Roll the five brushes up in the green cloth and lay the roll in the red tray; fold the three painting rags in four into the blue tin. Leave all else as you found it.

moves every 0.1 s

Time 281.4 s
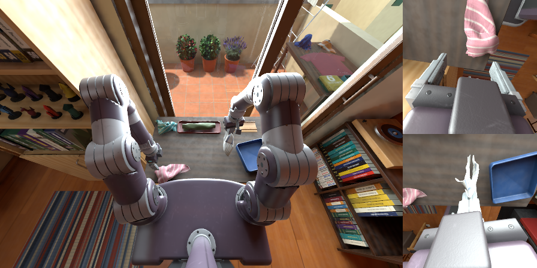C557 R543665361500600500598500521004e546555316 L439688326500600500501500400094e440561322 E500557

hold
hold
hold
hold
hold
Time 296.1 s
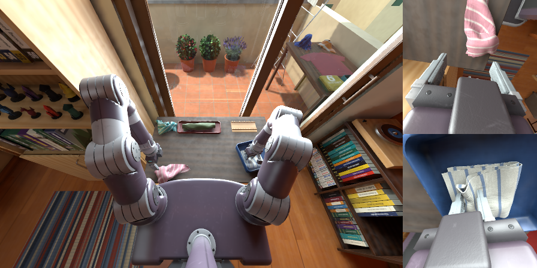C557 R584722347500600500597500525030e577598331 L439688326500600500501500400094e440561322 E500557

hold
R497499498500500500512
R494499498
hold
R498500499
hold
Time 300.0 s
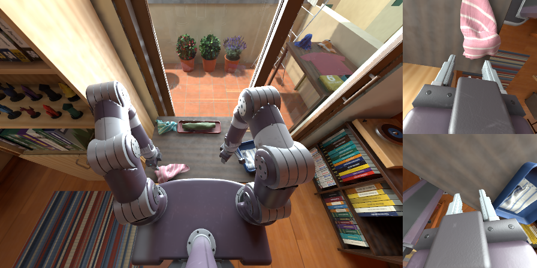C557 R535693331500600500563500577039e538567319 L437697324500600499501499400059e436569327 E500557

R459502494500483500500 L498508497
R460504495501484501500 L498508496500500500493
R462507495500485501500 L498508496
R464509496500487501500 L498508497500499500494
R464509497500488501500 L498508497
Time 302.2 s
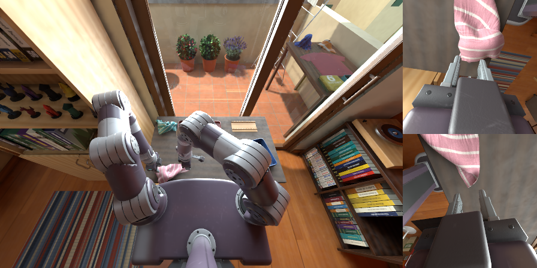C557 R480706326500600500499500600039e499583310 L434706321500600500501500400039e431580330 E500557

hold
R502499499
hold
hold
R498506501
R496513503
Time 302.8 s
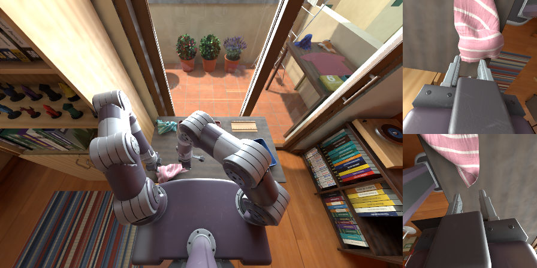C557 R480707327500600500500500600039e499584311 L434706321500600500501500400039e431580330 E500557

R495516504
R495516504
R496516503
R497515502
R498513501
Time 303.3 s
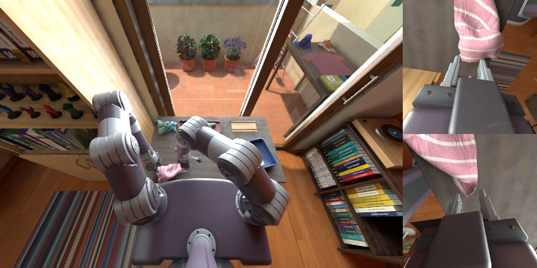C557 R478716329501600500500500600039e496593313 L434706321500600500501500400039e431580330 E500557

R499511500
R500510500
R500508500
R501507499
R500505499
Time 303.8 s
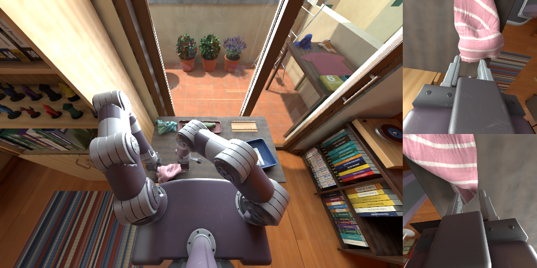C557 R477721329501600500500500600039e495598313 L434706321500600500501500400039e431580330 E500557

R501505499
R501504499
R501503499
R501502499
R501501500
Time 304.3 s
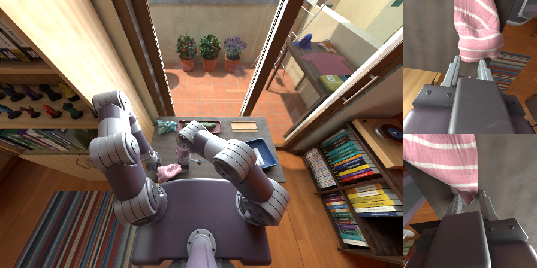C557 R477723329500600500500500600039e495601313 L434706321500600500501500400039e431580330 E500557

R501501500
hold
hold
R501501499500500500497
hold
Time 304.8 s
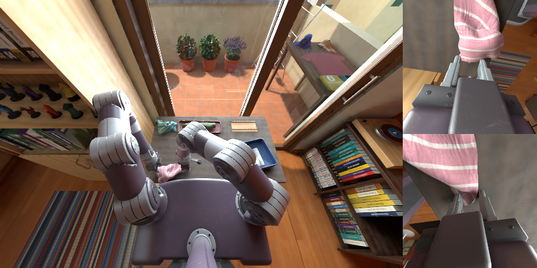C557 R477724329500600500499500600036e495601314 L434706321500600500501500400039e431580330 E500557

R501500499501500500497
hold
R501501499500500500497
hold
R501500499500500500497
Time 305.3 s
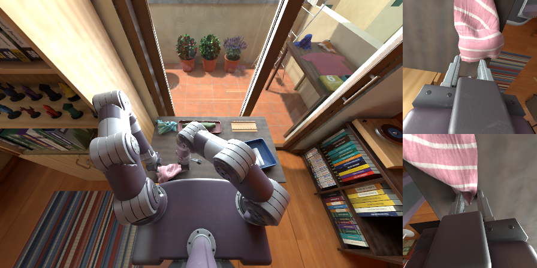C557 R477724329500600499499501600030e495601314 L434706321500600500501500400039e431580330 E500557

hold
R501501500501500500497
hold
R501500499500500500497
hold
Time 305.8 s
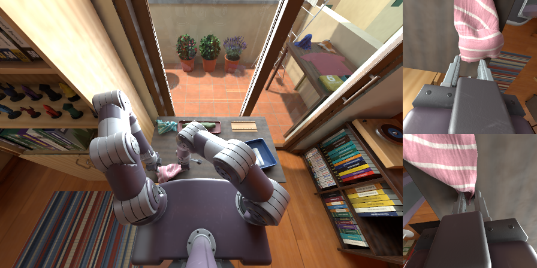C557 R477724329500600500499500600022e495601314 L434706321500600500501500400039e431580331 E500557

R501501500500500500497
hold
R501500499501500500497
hold
R501501499500500500497
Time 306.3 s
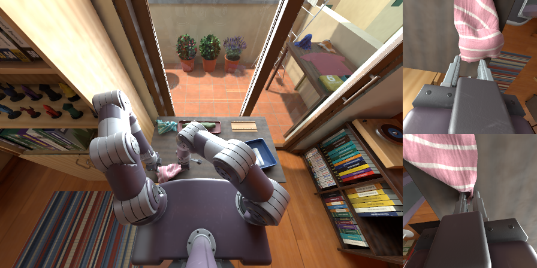C557 R477724329500600500499500600016e495601314 L434706321500600500501500400039e431580330 E500557

hold
R501500500500500500497
hold
R501501499501500500497
hold
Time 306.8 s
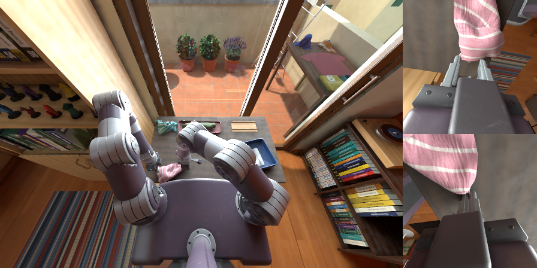C557 R477724329500600500499500600004e495601314 L434706321500600500501500400039e431580330 E500557

R501500499500500500497
hold
hold
hold
hold
R501501499500501500508
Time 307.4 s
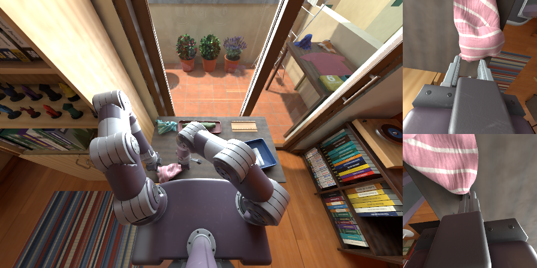C557 R477724329500600500499500600003e495601314 L434706321500600500501500400039e431580330 E500557

hold
hold
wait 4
R501501499501500500504
hold
hold
